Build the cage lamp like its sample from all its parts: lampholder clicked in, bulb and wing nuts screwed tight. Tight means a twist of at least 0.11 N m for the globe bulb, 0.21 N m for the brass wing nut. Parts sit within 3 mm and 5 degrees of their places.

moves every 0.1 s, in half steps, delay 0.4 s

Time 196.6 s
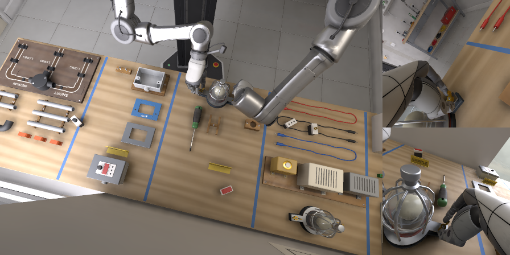C574 R518694349523597493458503409006t516535634i517567635m507547581r489543572e436667405 L555694338477597507458497409006t516466634i517433635m507453581r489456571e605595356

R498484501477398507500e392404441 L501486502523398493500
R496484502478396506500e406388434 L502488504524398495500
R497486504478396504500e427376426 L499488503524398495500
R499490503478394504500 L501492502524396495500
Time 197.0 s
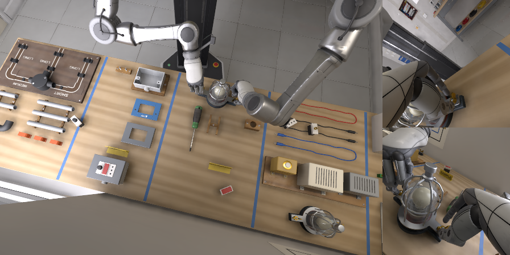C574 R518692349522597492516488402006t516536634i517567636m507547581r489543572e416655395 L555692338478597507517511402007t516466634i517433635m507453581r489456571e614600361

R499494503478394506500 L502496504522396496500e574502562
R498496501478396506500 L502498504522396494500
R497496499478396506500 L502498504523396493500
R496496497477396507500 L499498503522396494500
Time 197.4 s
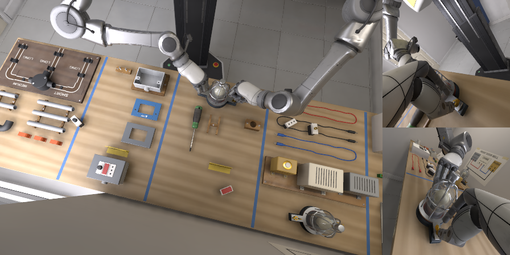C574 R518690350522597492581477446007t516535634i517567636m507547581r489543572e401630380 L555690338478597508581523445007t516466634i517433635m507453581r489456571e630602373

R496496497477398507500e628356410 L499498503522396494500
R496498497477398509500t500499501 L499498503522396494500
R495500498478396510500 L497500504522396494500
R496506497478402510500 L497504504521402492500
